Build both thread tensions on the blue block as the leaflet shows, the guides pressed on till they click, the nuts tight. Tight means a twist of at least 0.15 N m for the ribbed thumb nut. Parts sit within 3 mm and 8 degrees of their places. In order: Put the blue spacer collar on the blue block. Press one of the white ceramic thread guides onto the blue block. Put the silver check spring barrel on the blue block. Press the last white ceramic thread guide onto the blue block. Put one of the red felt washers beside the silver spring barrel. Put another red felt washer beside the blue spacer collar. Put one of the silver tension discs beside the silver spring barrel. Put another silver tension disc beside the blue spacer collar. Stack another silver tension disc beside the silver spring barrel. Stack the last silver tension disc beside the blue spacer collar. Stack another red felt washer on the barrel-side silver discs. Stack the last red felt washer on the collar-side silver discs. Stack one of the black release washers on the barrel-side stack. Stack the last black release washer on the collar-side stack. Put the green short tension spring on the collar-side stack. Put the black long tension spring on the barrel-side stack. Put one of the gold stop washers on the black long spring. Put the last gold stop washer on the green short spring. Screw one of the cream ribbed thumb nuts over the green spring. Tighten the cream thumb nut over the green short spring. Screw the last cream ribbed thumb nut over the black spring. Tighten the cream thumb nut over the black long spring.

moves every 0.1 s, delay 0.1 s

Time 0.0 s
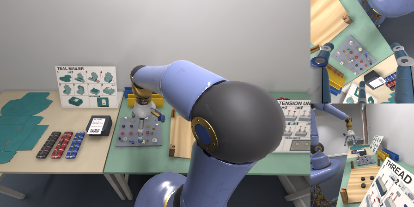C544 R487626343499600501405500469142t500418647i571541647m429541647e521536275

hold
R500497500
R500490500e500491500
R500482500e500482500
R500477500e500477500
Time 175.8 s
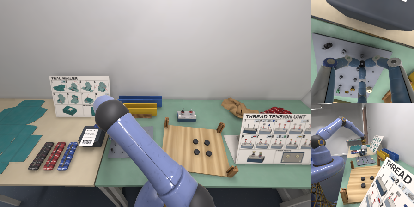C544 R437688373500600500525500597014t500485632i513507632m487507632e467579314

R543481526
R548484527
R550487526500501499500
R550488526
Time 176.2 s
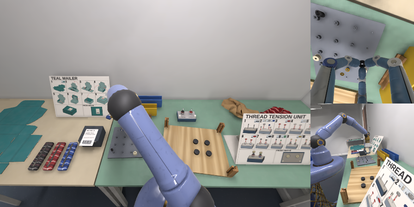C544 R455680383500600500526500597014t500485632i513507632m487507632e476573319

R551490525e521496513
R552491524e522498514
R552491522e523498514
R552491522e524499514
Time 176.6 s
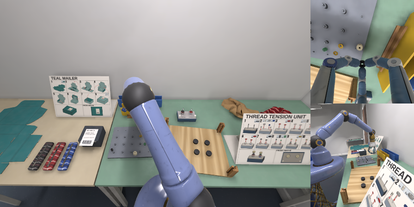C544 R476676394500600500526500596014t500485632i513507632m487507632e486571325

R552491521e525500514
R553492520e526501514
R554492519e526503514
R554493519500501500500i496497498m504497497e526505514
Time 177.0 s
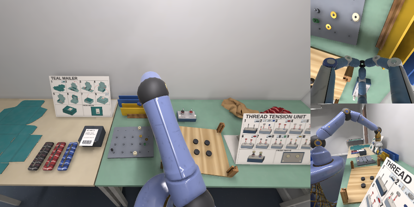C544 R499672402500600500526500596014t500485632i513507632m487507632e496571330

R554494517e527506514
R554494516e527507513
R555494515e528509513
R555494514e529509512
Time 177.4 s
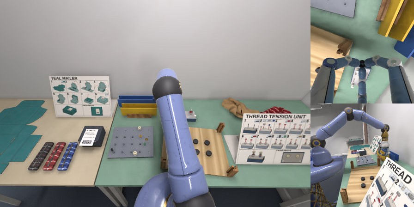C544 R521670409500600500527500596014t500485632i513507633m487507632e508573336

R556494513e530511512
R556495512e531514513
R555497511
R553498509
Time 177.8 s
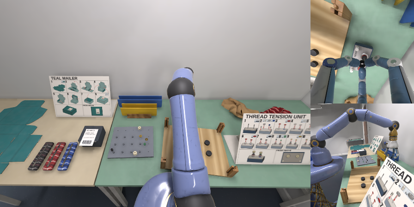C544 R545667415500600500527500596014t500485632i513507633m487507632e521578341

R544502506
R533505504
R518508502
R507509501
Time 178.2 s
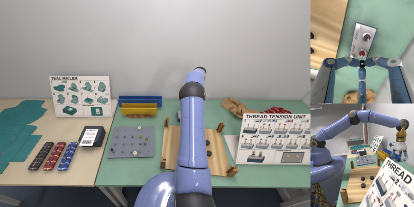C544 R562668417500600500527500596014t500485632i513507633m487507632e532585344

R500507501
hold
hold
hold
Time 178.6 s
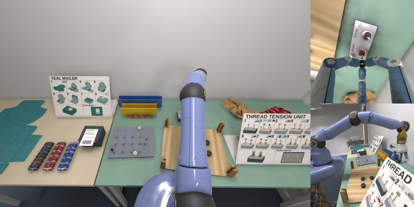C544 R563671417500600500527500596014t500485632i513507633m487507632e533586345

hold
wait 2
R500508499
R499516499
R500515500
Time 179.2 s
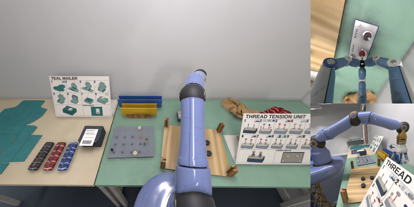C544 R562672417500600500527500596014t500485632i513507633m487507632e533587345

R501509500
R502506500i496497496m503497498
R501505500
R501503500
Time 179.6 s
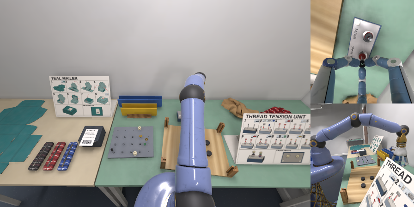C544 R563677417500600500527500596014t500485632i513507632m487507632e533589346

R501502500
hold
hold
hold
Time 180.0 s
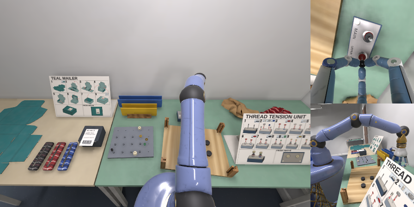C544 R563678417500600500527500596014t500485633i514507632m487507632e534589346

R500504500
R500509500
R500513500
R500513499
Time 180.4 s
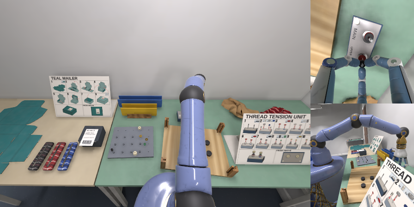C544 R563680418500600500527500596014t500485633i514506632m487507632e534590346

R500511499
R500508500i497499499m502498499
Rt500501500i499499500m501499500
Rt500499500i501500500m499500500
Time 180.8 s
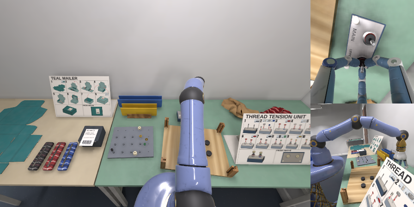C544 R563684417500600500527500596014t500485632i514507632m487507632e534592347

Rt500498500m499501500
Rt500497500i502501500m498501500
Rt500495500i504503500m496503500
hold
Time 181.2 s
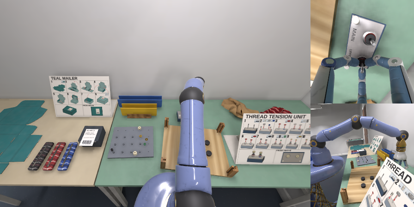C544 R563684417500600500527500596018t500483632i515507632m486508633e534593347

Rt500498500m497502500
Ri501501501
Ri500501501
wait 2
R500487500t500501500i499500500m501500500
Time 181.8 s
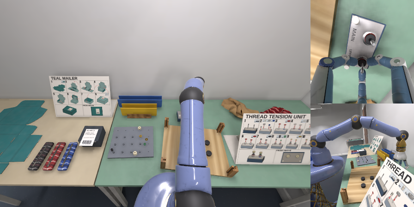C544 R563684417500600500527500596025t500480632i518510633m482510633e534593347

R497473498499501501500
R486464490500504501500
R473464480500507500500
R463469472500508499500
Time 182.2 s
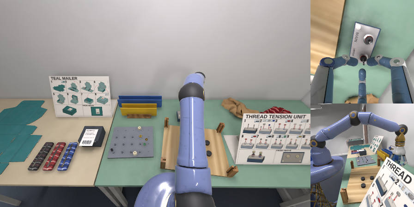C544 R560676416500600500529500596024t500480632i517510633m483510633e532586344

R458477469499508500500
R456484467499509500500e467466474
R455489466499509500500e467471474
R453494466499509500500
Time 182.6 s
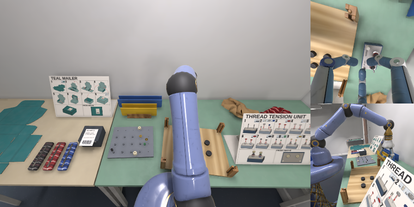C544 R544665404500600501540499591023t500481632i517510633m483510633e519568334

R453499466499509500500
R454503466499509500500
R454506466499508500500
R454509466499508500500
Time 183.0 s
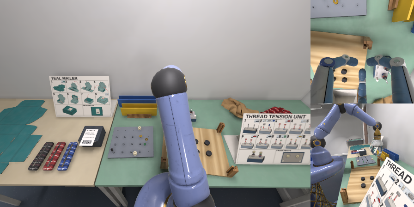C544 R522665388500600501553499585023t500481632i517510633m483510633e507558323

R455512467499509500500
R456515467500509500500
R456518468500508500500
R457522469500508500500
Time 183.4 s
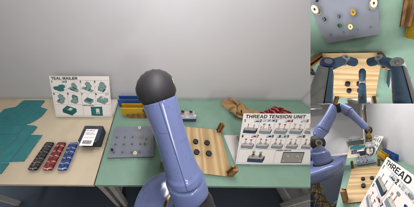C544 R503671374500600501563499577023t500481632i517510633m483510633e498554314

R459525470499509500500
R463527472499509501500
R468527475500508501500
R478523483500507500500
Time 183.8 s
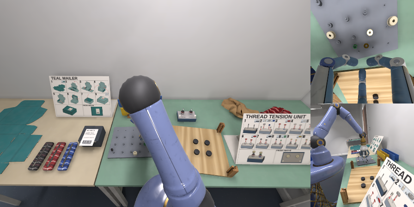C544 R486681362500600500573500569023t500481632i517510633m483510633e489556310

R486517490500505500500
R494510496
R498504498
hold
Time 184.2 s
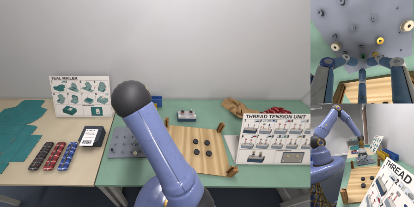C544 R481688358501600500577500564023t500481633i517510633m483510633e484559310

hold
hold
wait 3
R500509502
R500518503
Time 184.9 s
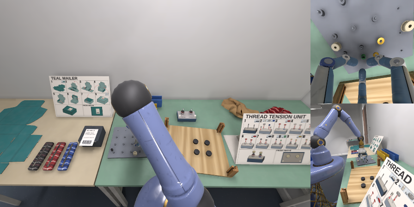C544 R481688358500600500577500564023t500481633i517510633m483510633e484559310

R501520502
R501515500
R500510500
R500507500
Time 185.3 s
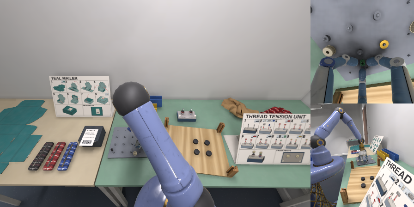C544 R481696358500600500577500564023t500481633i517510633m483510633e482564315

hold
hold
hold
Rt500505500i496497500m504497500
hold
